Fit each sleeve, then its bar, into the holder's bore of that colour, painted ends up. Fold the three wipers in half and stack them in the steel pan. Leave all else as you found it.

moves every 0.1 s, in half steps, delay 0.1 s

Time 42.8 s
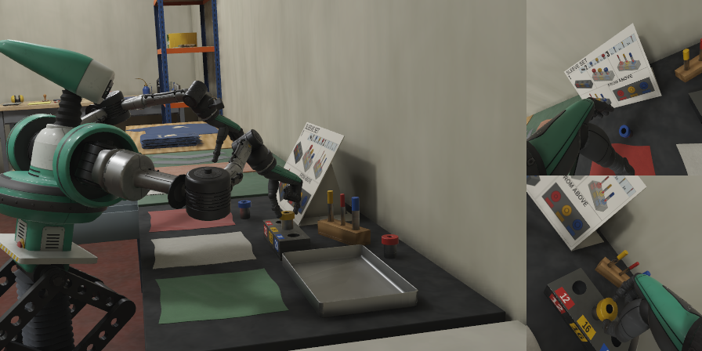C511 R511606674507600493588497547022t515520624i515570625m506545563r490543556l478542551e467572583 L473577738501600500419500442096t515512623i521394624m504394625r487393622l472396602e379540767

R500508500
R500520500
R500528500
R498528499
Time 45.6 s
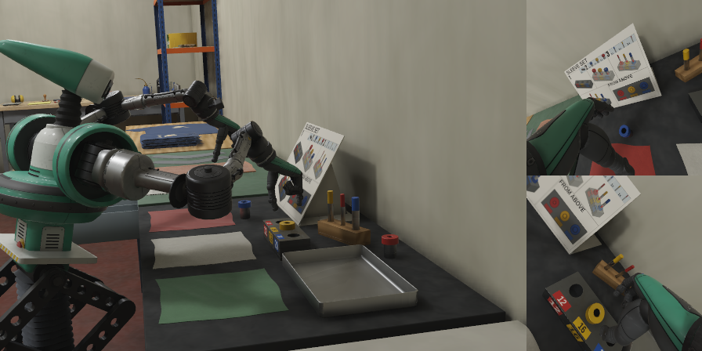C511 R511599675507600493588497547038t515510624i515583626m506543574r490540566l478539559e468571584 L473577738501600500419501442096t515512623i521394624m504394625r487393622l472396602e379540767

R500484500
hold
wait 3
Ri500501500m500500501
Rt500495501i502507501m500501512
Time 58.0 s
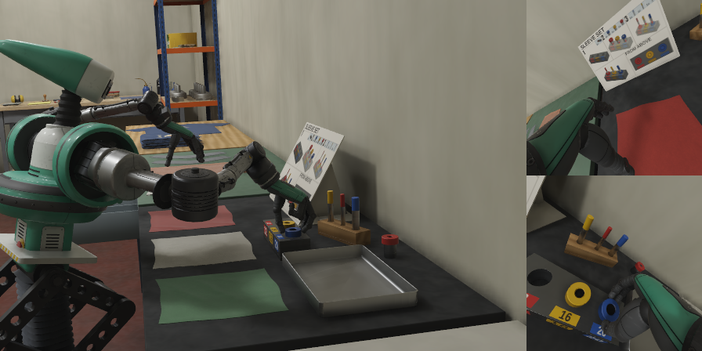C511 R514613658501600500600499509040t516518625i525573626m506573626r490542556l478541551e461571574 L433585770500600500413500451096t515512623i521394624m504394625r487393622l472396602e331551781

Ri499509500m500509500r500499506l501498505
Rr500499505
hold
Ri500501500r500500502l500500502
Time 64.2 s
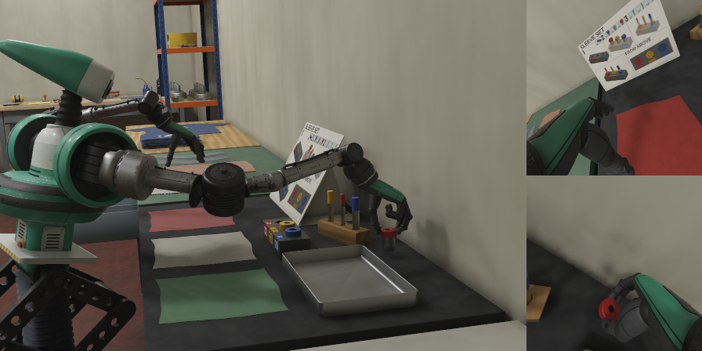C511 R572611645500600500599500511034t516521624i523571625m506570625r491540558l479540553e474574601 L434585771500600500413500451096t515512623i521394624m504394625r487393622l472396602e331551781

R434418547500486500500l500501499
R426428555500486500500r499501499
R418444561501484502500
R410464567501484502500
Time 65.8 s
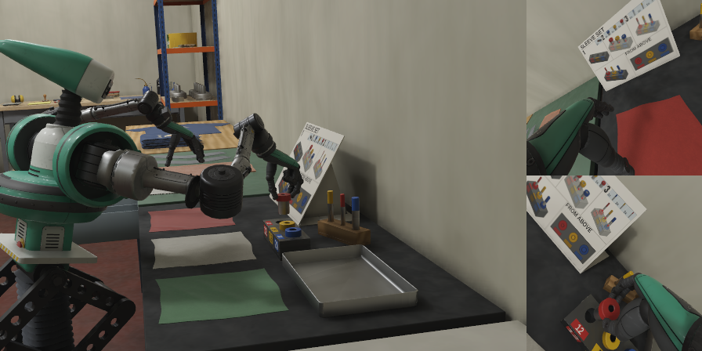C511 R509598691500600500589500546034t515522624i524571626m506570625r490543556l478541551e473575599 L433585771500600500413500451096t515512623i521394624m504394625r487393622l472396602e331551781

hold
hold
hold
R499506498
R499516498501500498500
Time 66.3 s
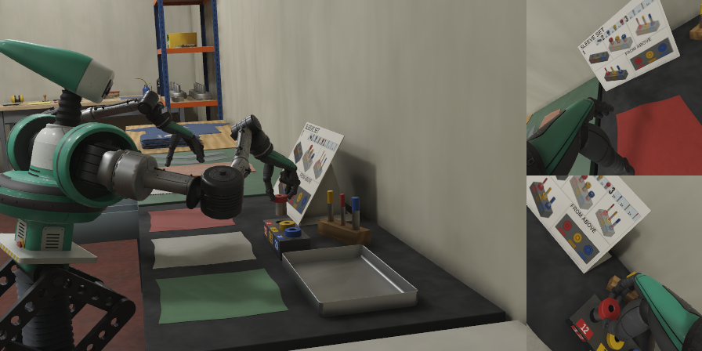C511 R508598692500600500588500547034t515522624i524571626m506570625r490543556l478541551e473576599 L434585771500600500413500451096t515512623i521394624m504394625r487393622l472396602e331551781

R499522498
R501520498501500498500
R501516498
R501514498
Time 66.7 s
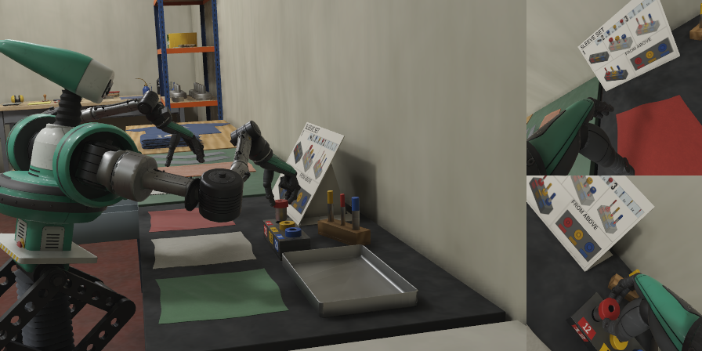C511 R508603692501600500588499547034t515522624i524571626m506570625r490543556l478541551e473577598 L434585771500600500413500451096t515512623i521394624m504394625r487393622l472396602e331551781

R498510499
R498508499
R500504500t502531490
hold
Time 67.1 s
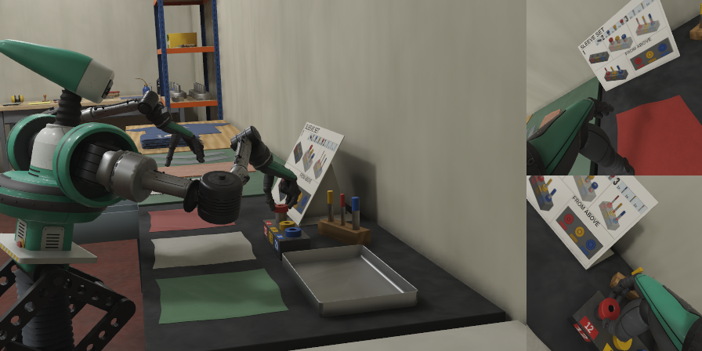C511 R508606692501600500588499547034t515522624i524571626m506570625r490543556l478541551e472578598 L433585771500600500413500451096t515512623i521394624m504394625r487393622l472396602e331551781

hold
R498496499
hold
R498502499
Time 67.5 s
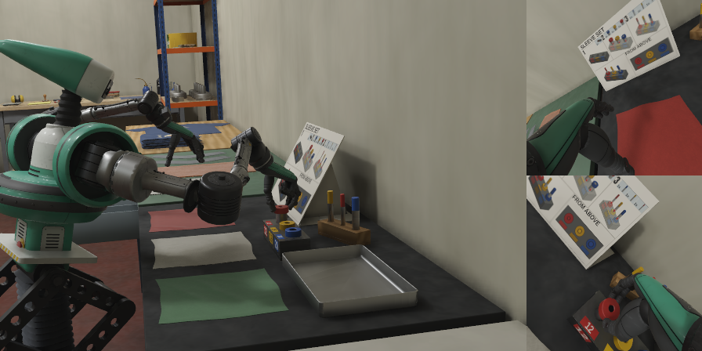C511 R508606692501600500588499547034t515522624i524571626m506570625r490543556l478541551e472578597 L433585771500600500413500451096t515512623i521394624m504394625r487393622l472396602e331551781

R498512499
R498524499e498502493
R500530500e498502493
R500526500
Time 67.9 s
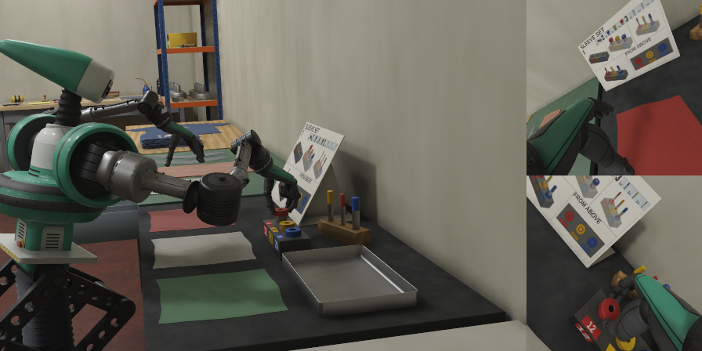C511 R507609692501600500588499547034t515522624i524571626m506570625r490543556l478541551e472579597 L433585771500600500413500451096t515512623i521394624m504394625r487393622l472396602e331551781

R500518500
R499508498
hold
Rt501516496i499491498m499493498
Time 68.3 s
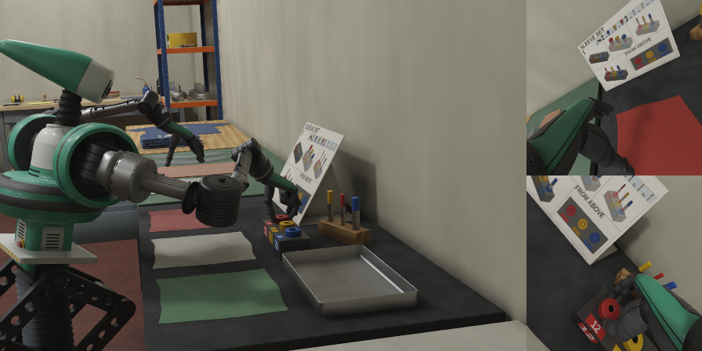C511 R508613692501600500588499547033t515522624i524570626m506570625r490543556l478541551e471580596 L433585771500600500413500451096t515512623i521394624m504394625r487393622l472396602e331551781

R500500500t501500500i500500501m500499500
Rt500499500i500501500m500501500
Rt500499500i500502500m501502500
Rt500499500m500502500
Rt500498500i500503500m500503500
Rt500493500i500507500m500508500r500498504l500499502
Rt500491500i500510500m500510500r500499503l501498505
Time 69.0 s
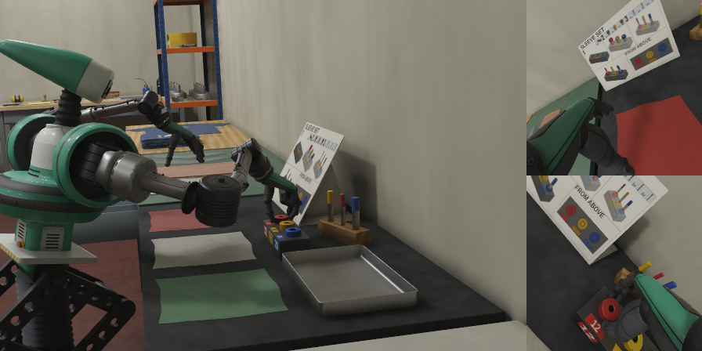C511 R508613692501600500588499547040t515518625i524574626m506573626r490543556l478541551e471580596 L433585770500600500413500451096t515512623i521394624m504394625r487393622l472396602e331551781

Rt500493500r500498507l500499504
Rt500497500r500500504
Rr500500503l500500502
Rr500500502
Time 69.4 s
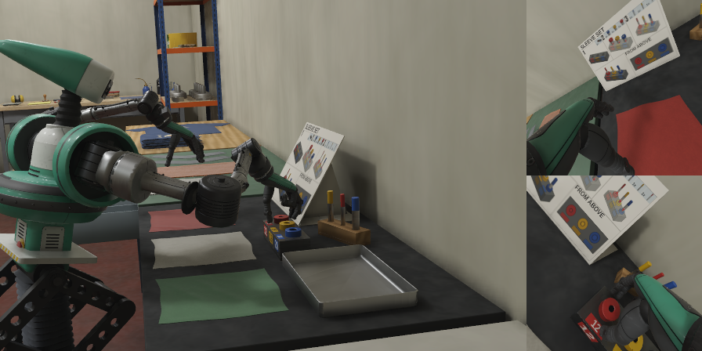C511 R508613692501600500588499547058t515510625i524583626m506583626r490541562l478540556e471580596 L433585770500600500413500451096t515512623i521394624m504394625r487393622l472396602e331551781

Rr500500502l500500502
Rr500500502
Rl500500502
Rr500499501l501500501
Rr500499501
R500496500l501499501
R500488500
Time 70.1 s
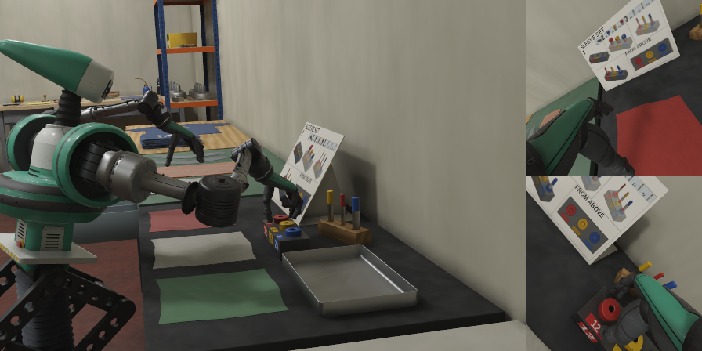C511 R508613692501600500588499547058t515510625i524583626m506583626r490540566l479540559e471580596 L433585771500600500413500451096t515512623i521394624m504394625r487393622l472396602e331551781

R500476500t500503500i500499500m500497500
R502458501t500508500i500493500m500491500
R510440503t500512500i500490500m500488500
R524422505t500511500i500489500m500493500
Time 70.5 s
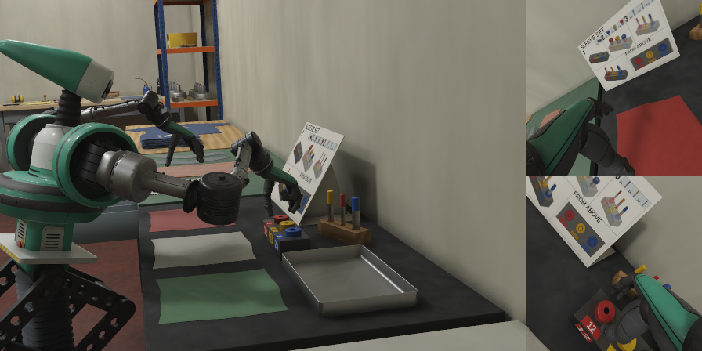C511 R508607692501600500588499547048t515515625i524579626m506577626r490540566l479539560e472578597 L433585770500600500413500451096t515512623i521394624m504394625r487393622l472396602e331551781

R537414509t500504500m500494500
R557422512t500503500i500496500
R572438517t500503499i500496499m500497499
R590462520t500502500i500499500m500499500
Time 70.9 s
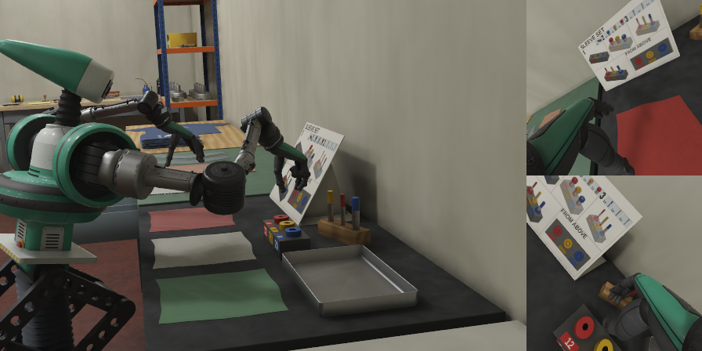C511 R517592694501600500588499547032t515523625i524570626m506569626r490540566l479539560e475574603 L433585770500600500413500451096t515512623i521394624m504394625r487393622l472396602e331551781

R600482521500500500500t500501500e510480553
R596496520i500501500m500501500e508480552
R583500516
R559502511
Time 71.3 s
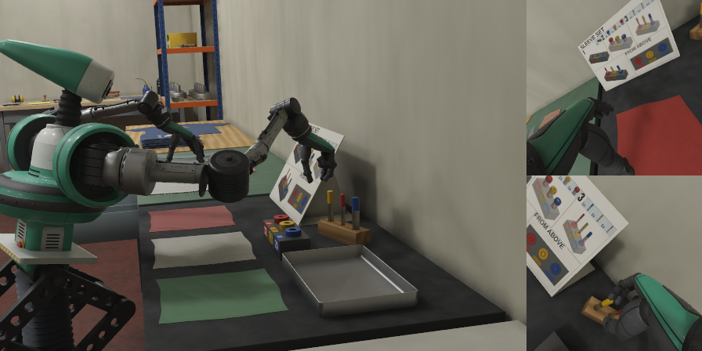C511 R536588698500600499588501547030t515524625i524569626m506569625r490540566l479539560e477570614 L433585771500600500413500451096t515512623i521394624m504394625r487393622l472396602e331551781

R538500507
R518500503
hold
hold
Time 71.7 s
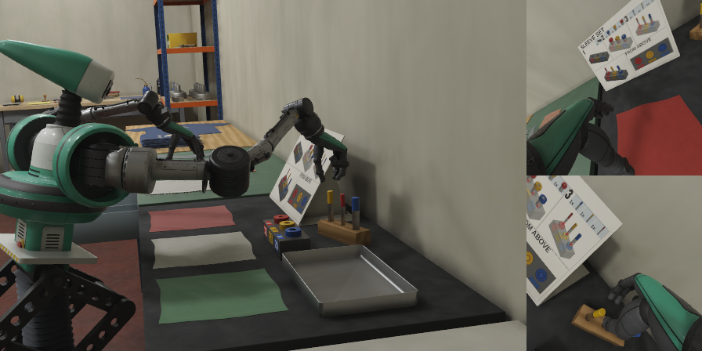C511 R542588699500600500588500547030t515524625i524569626m506570625r490540566l479539560e477568620 L433585770500600500413500451096t515512623i521394624m504394625r487393622l472396602e331551781

R501500498500500500500
hold
hold
R500512500
R502526501
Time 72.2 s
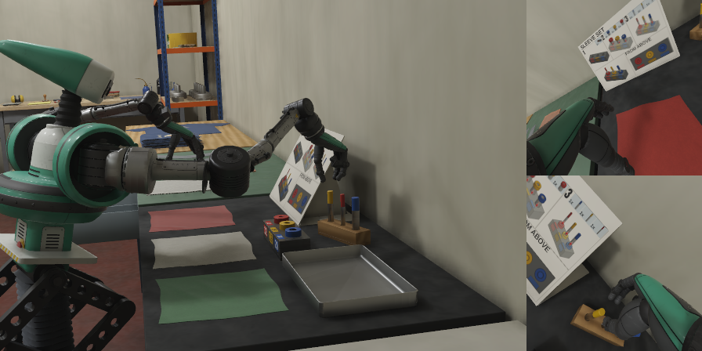C511 R543588699500600500588500547030t515524625i524569626m506570625r490540566l479539560e477568620 L433585771500600500413500451096t515512623i521394624m504394625r487393622l472396602e331551781

R502540501
R500544500
R498542499
R498534499
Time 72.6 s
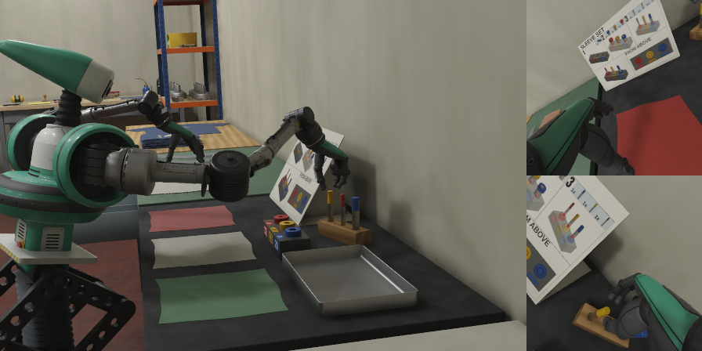C511 R543596699500600500588500547030t515524625i524569626m506570625r490540566l479539560e477572619 L433585771500600500413500451096t515512623i521394624m504394625r487393622l472396602e331551781

R500518500
R500506500
hold
hold
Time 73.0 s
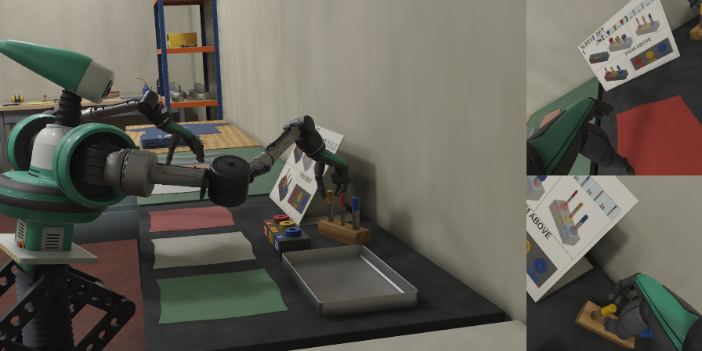C511 R543600699500600500588500547030t515524625i524569626m506570625r490540566l479539560e476573618 L433585771500600500413500451096t515512623i521394624m504394625r487393622l472396602e331551781

Rt500505500i500494500m500495500
hold
Rt500505500i500494500m500495500
Rt500505500i500494500m500495500
Rt500504500i500494500m500495500
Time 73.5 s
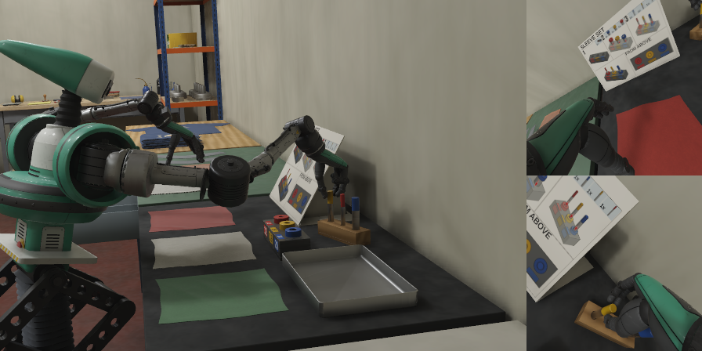C511 R543600699500600500588500547020t515529625i524564626m506565625r490540566l479539560e476573618 L433585771500600500413500451096t515512623i521394624m504394625r487393622l472396602e331551781

Rt500505500i500494500m500495500
Rt500505500i500493500m500495500
Rt500500499i500498499m500495500
Rt500499499m500495500
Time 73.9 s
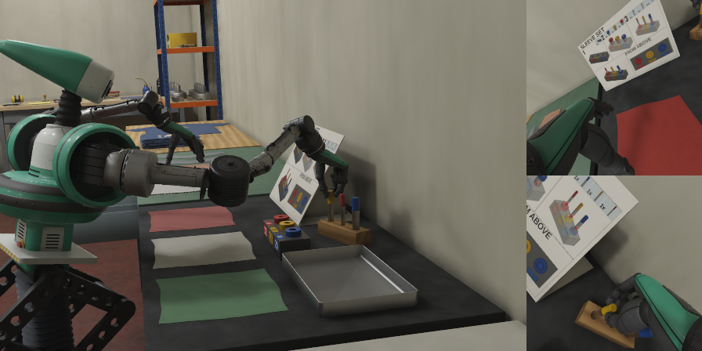C511 R543600699500600500588500547010t515533625i524558627m506559625r490540566l479539560e476573618 L433585770500600500413500451096t515512623i521394624m504394625r487393622l472396602e331551781

Rt501506499i499495499m500499500
Rt501513498i499493499m500499499r500500498l500500498
Rt501515496i498492498m500498498r500500497
Rm499496497r500500497l501500497
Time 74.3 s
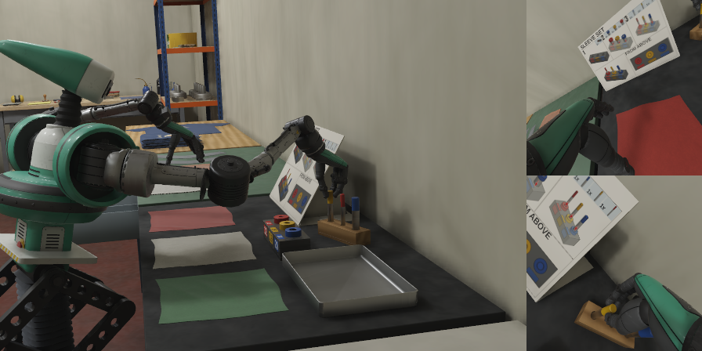C511 R543600699500600500588500547009t515533625i525556626m506557626r490540566l479539559e476573618 L433585771500600500413500451096t515512623i521394624m504394625r487393622l472396602e331551781

Rt502512496i498492497r500500497
R500492500r500500497l501501497 L505500497500502500500
R500480500r500500497 L515500492500506500500
R500466500 L532500482500512500500
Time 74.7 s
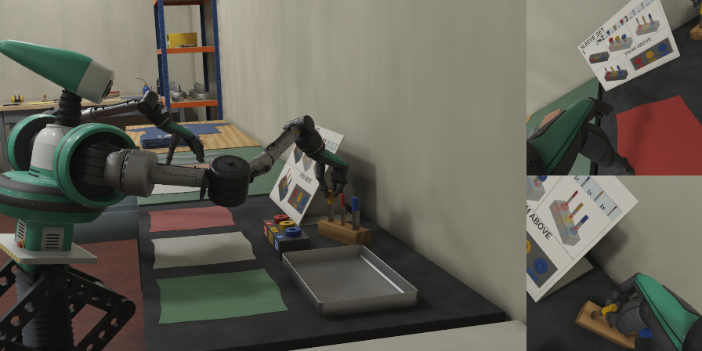C511 R543600699500600500588500547007t514534624i525556626m506556625r490540562l479539556e476573619 L434585770500600500413500451096t515512623i521394624m504394625r487393622l472396602e331551781

R500452500t503514496i497491497m500495498r500500497l500500498 L555500470500518500500
R495444496500498500500t503515495i497490496l500500498 L574500459500526500500
R490438493500494500500t503516495l500500498 L587500450500530500500
R480430482500486500500r499501498l500501498e501472482 L595502446501534498500
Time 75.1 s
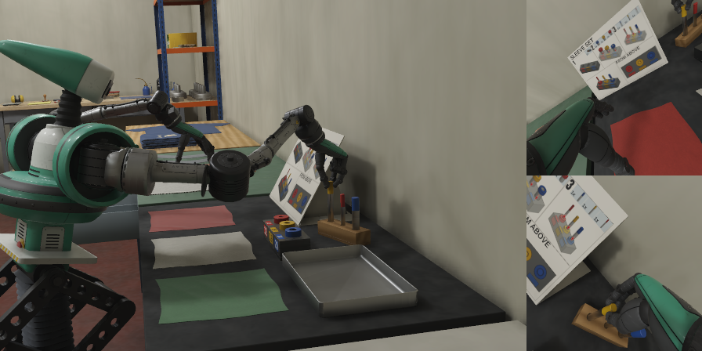C511 R542590699500600500588500548007t514534624i524556626m506556625r491540558l479540553e477569619 L446585764500600500406500465096t515512623i521394624m504394625r487393622l472396602e345550781

R466416473500478500500e501470469 L597502445501534498500
R447418460502474501500e499478452 L597500445501534498500
R430438446499472502500i497489496r500502499l500501499e494494434 L595500444501534498500
R418464437499470502500e489504418 L597500445499534498500
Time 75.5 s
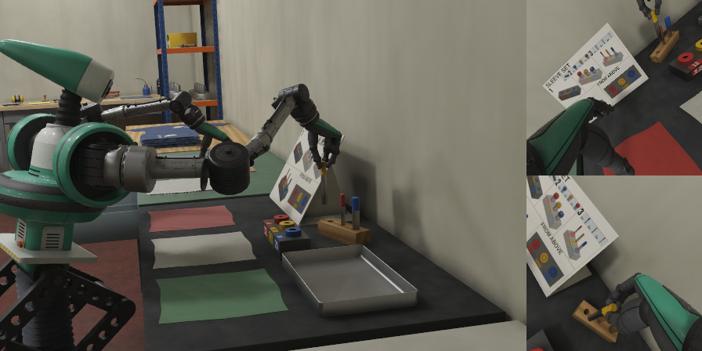C511 R536576694501600500581499559007t514535624i524556626m506556625r490541557l479541551e477565614 L463586754499600500401499485096t515512623i521394624m504394625r487393622l472396602e360549778

R413490433499468502500e481512407 L597502445499534498500
R417512436499470502500e474514405 L592500448501532498500
R425530443499476502500 L584500454501530498500
R440532455499482502500 L567498463501524498500
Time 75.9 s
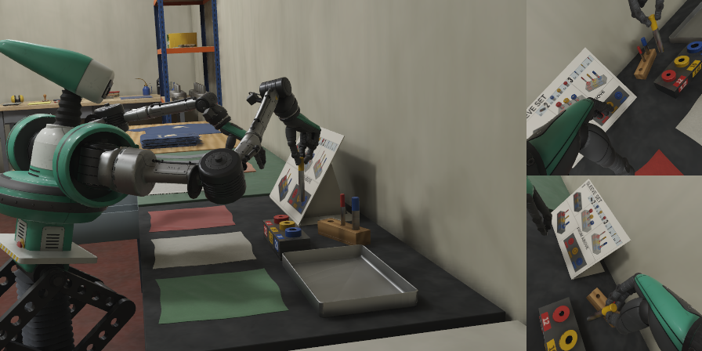C511 R520573682501600500567499574007t514535624i524556626m506556625r490542556l478542551e473567596 L483586743499600500400499508096t515512623i521394624m504394625r487393622l472396602e379550770

R460528472499488502500 L545500476501516498500
R479518486499492502500 L524498488501508498500
hold
hold
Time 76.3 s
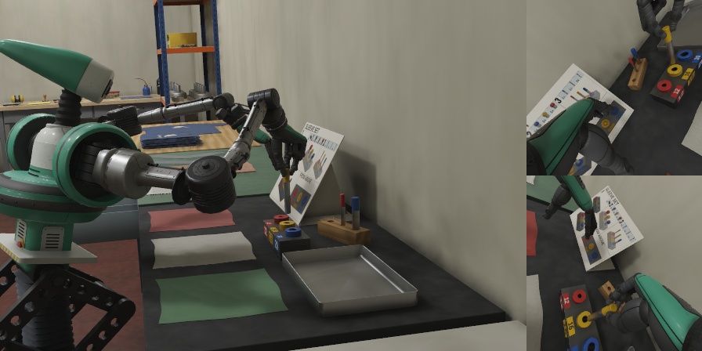C511 R511579675501600500560500580007t514535624i524556626m506556625r490542556l478542551e469568585 L493586738500600500402500521096t515512623i521394624m504394625r487393622l472396602e389552762

R498498499
R498498499 L498500499
R498500499
R498508499502500499500
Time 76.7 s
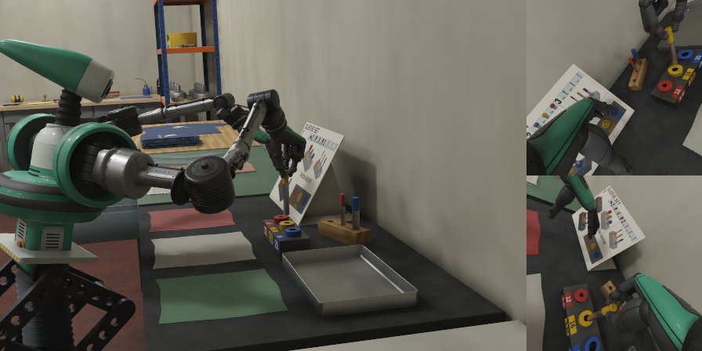C511 R511579675501600500559500581007t514535624i524556626m506556625r490542556l478542551e468568584 L494586738500600500402500521096t515512623i521394624m504394625r487393622l472396602e389552762

R496518499505500497500
R496522499505500497500
R496518499
R498516499
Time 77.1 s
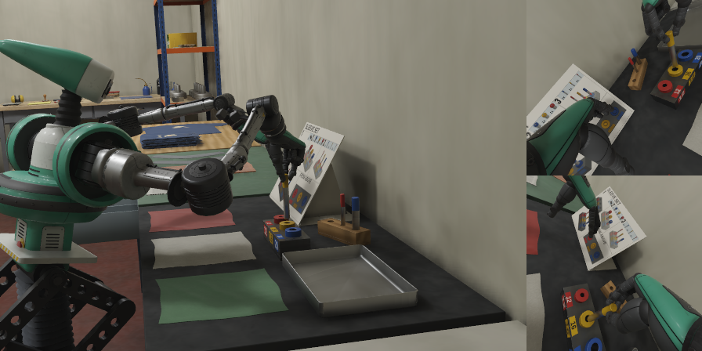C511 R510583675502600502559497581007t514535624i524556626m506556625r490542556l478542551e467569581 L494586738500600500402500521096t515512623i521394624m504394625r487393622l472396602e389552762

R498514499
R498514501
R499510502
R500506500
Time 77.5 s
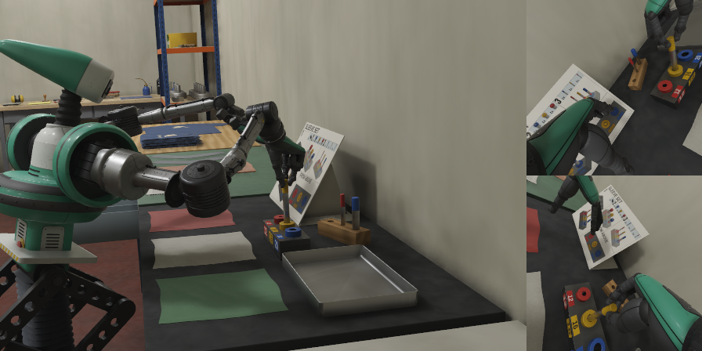C511 R510586675502600502559497581007t514535624i524556626m506556625r490542556l478542551e466569580 L494586738500600500402500521096t515512623i521394624m504394625r487393622l472396602e389552762

hold
R498498499
hold
hold
R498508499
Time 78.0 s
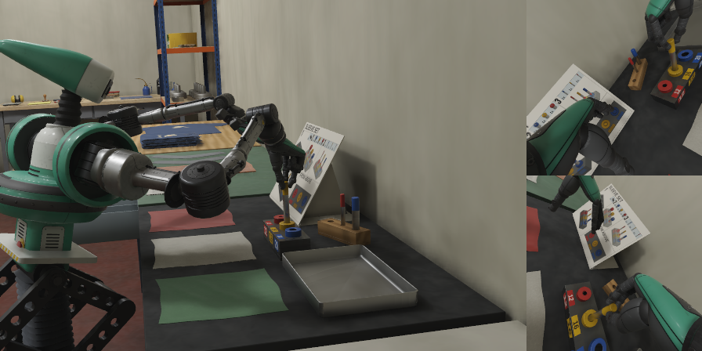C511 R510587675502600502559497581007t514535624i524556626m506556625r490542556l478542551e466570580 L494586738500600500402500521096t515512623i521394624m504394625r487393622l472396602e389552762

R498520499
R498536499
R501544498
R501542498
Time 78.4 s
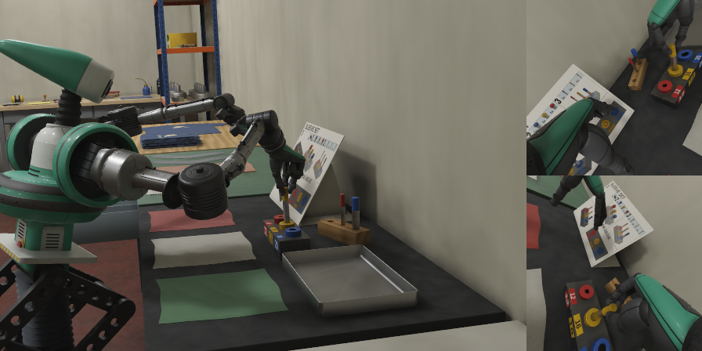C511 R510592675502600502559497581007t514535624i524556626m506556625r490542556l478542551e465570579 L494586738500600500402500521096t515512623i521394624m504394625r487393622l472396602e389552762

R500534500
R498522499
R498514499501500498500
hold
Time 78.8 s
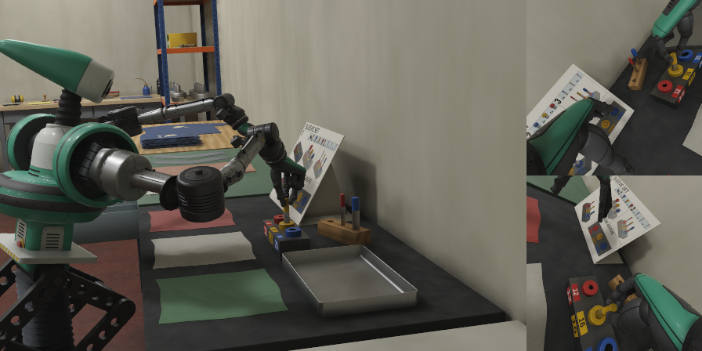C511 R510599675502600502559497581007t514535624i524556626m506556625r490542556l478542551e464571578 L494586738500600500402500521096t515512623i521394624m504394625r487393622l472396602e389552762

Rt503512497i498491497m500496499
Rt501504499i499497499m500499499
Rt500499500i500501500m500501500
Rt500499500i500501500
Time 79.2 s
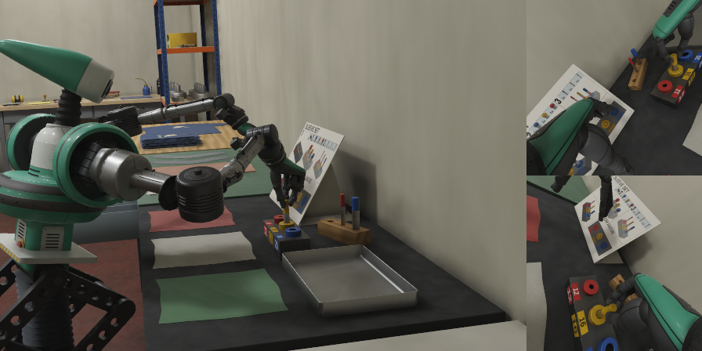C511 R510600675503600503559496581008t514534625i524557626m506557625r490542556l478542551e464571577 L494586738500600500402500521096t515512623i521394624m504394625r487393622l472396602e389552762

Rt500498500i500502500m500502500
R500498500t500498500i500502500m500503500
Rt500495499i500507499m500506500r500499501l500499501
Rt501491499i499511499m500511500r500497503l501497503
Rt501494500m500508500r500498506l500499504
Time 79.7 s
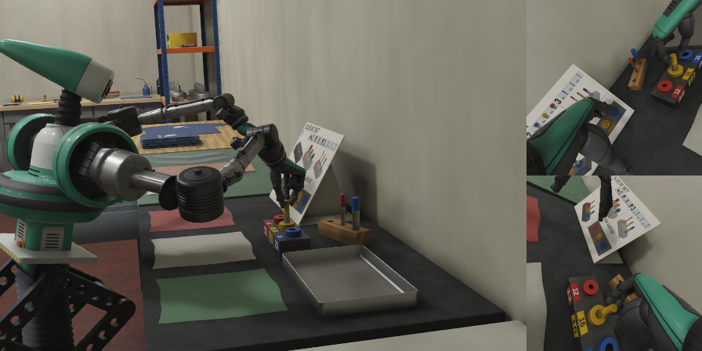C511 R510599675503600503559496581015t514530625i524561626m506561625r490542556l478541551e464571577 L494586738500600500402500521096t515512623i521394624m504394625r487393622l472396602e389552762

Rl500499503
Ri500501500r500500503l500500505
Rm501501500r500500502
Rr500500502l501500504
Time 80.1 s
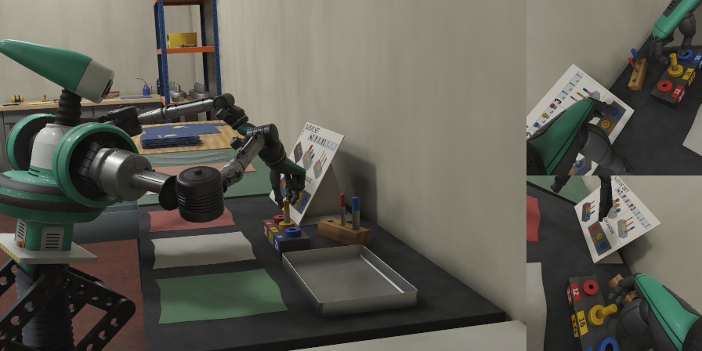C511 R510599675503600503559496581030t514524624i524570626m506569625r490540562l478539556e464571577 L494586738500600500402500521096t515512623i521394624m504394625r487393622l472396602e389552762

Rr500500502
Rr500500502
Rr500500502
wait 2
R500488500
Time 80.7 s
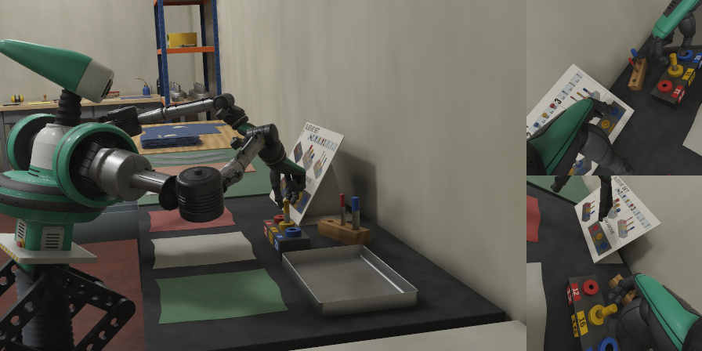C511 R510599675503600503559496581030t514524625i524570626m507570625r490540566l479539560e464571577 L494586738500600500402500521096t515512623i521394624m504394625r487393622l472396602e389552762

R500476500
R504462501
R512458503t501502500i500498500m500498500
R534464512t501505499m500499500
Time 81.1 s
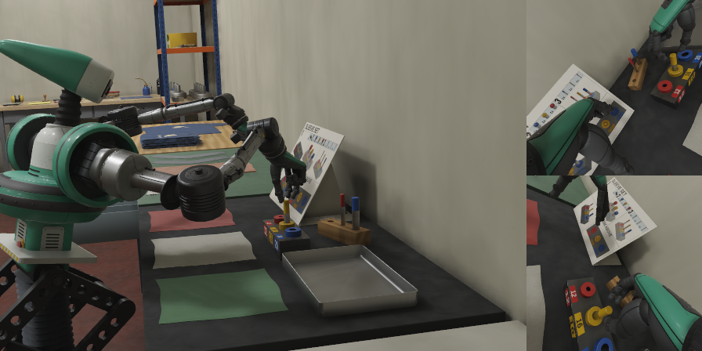C511 R511594675503600503559496581030t514524625i524569626m507570625r490540566l479539560e464571578 L493586738500600500402500521096t515512623i521394624m504394625r487393622l472396602e389552762

R559480519499502502500t500502500m500499500
R581492528498504501500m500499500e533506566
R595494532498504501500t500499500
R603490534498504499500
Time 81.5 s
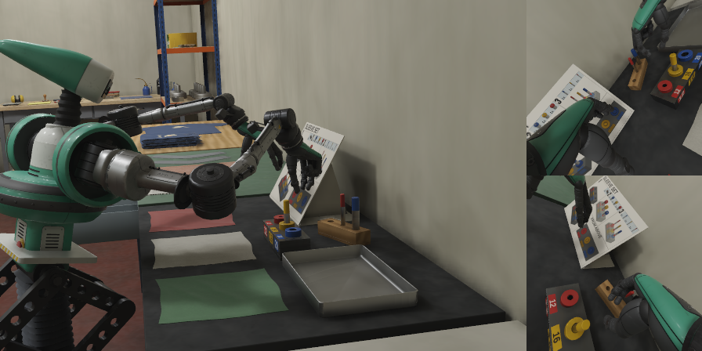C511 R524590679501600502560498580026t515527624i524568625m507568625r490540566l479539560e470572588 L494586738500600501402500521096t515512623i521394624m504394625r487393622l472396602e389552762

R601492532498504501500
R594492529
R582494526
R560494517499502498500
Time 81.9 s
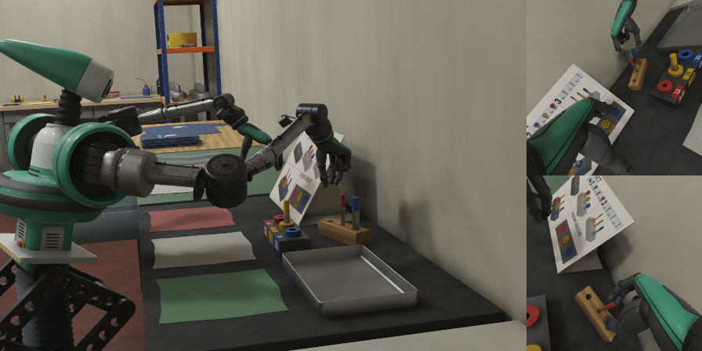C511 R545588686499600500562500579026t515527624i524568625m507568625r490540566l479539560e476570610 L494586738500600500402500521096t515512623i521394624m504394625r487393622l472396602e389552762

R536496511
R517496505
R506498500501502498500
hold
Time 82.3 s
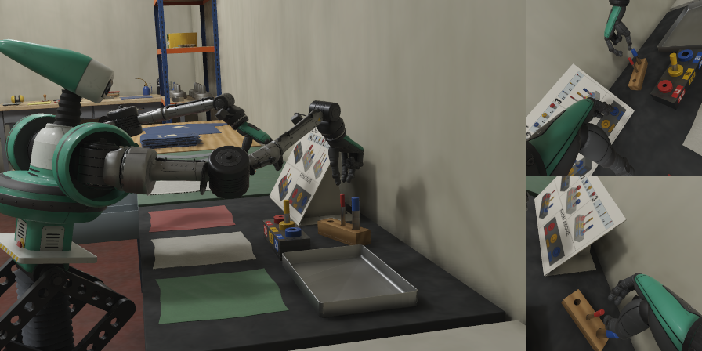C511 R550588688500600500562500578026t515527624i524568625m507568625r490540566l479539560e477568616 L493586738500600500402500521096t515512623i521394624m504394625r487393622l472396602e389552762

hold
hold
R499512502
R498526501
R498540501
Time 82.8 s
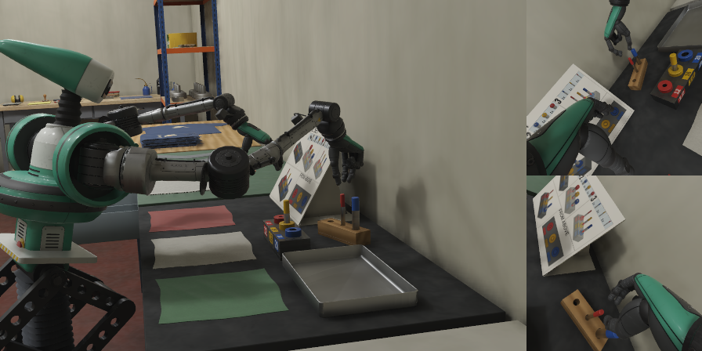C511 R550589688500600500563500578026t515527624i524568625m507568625r490540566l479539560e477568616 L493586738500600500402500521096t515512623i521394624m504394625r487393622l472396602e389552762

R498546499
R500542500
R500532500
R500516500
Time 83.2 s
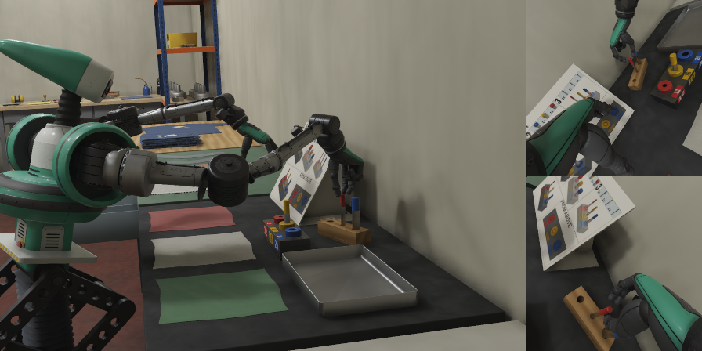C511 R550597688500600500563500578026t515527624i524568625m507567625r490540566l479539560e476572614 L494586738500600500402500521096t515512623i521394624m504394625r487393622l472396602e389552762

R498506499
hold
hold
hold
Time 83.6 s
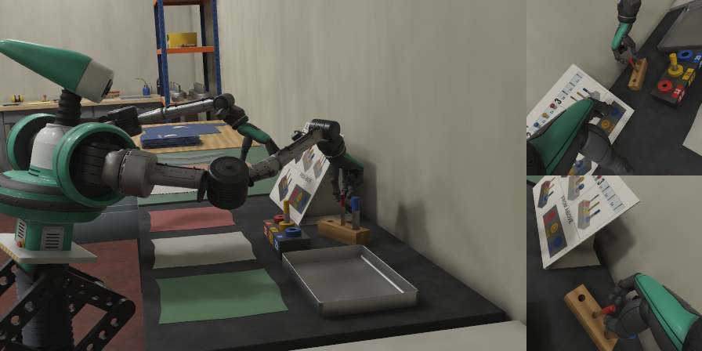C511 R550600688500600500563500578026t515527624i524568625m507567625r490540566l479539560e476573613 L494586738500600500402500521096t515512623i521394624m504394625r487393622l472396602e389552762

Rt500504500i500495500m500496500
hold
Rt500504500i500494500m500495500
Rt500503500i500494500m500495500
Rt500503500i500494500m500495500
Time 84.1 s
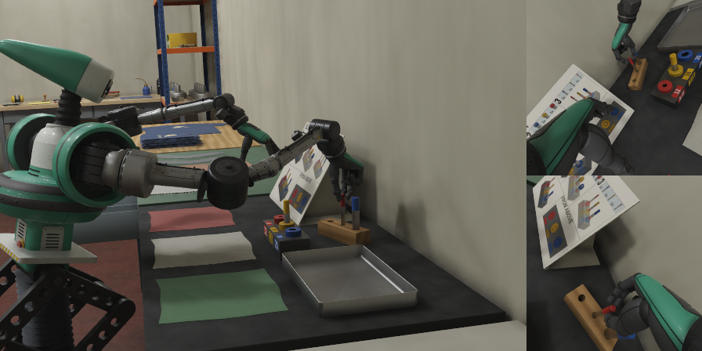C511 R550600688500600500563500578016t515531624i524562626m507563625r490540566l479539560e476573614 L494586738500600500402500521096t515512623i521394624m504394625r487393622l472396602e389552762

Rt500503500i500494500m500495500
Rt500504500i500494499m500495500
Rt500504500i500494499m500495500
Rt500499500i500499500m500495500
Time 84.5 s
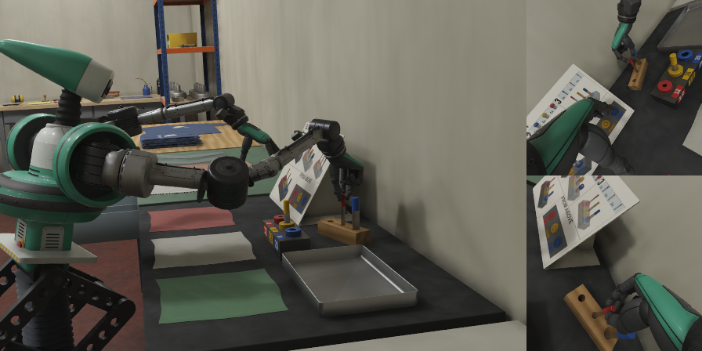C511 R550600688500600500563500578006t515534624i524555625m507556625r490540566l479539560e476573614 L494586738500600500402500521096t515512623i521394624m504394625r487393622l472396602e389552762

Rt500503499i499499499m500499499
Rt501509497i499497499m499498498r500501499l500500499
Rt501512497i499496499m499497498r500500497l500500497
Rl501500497
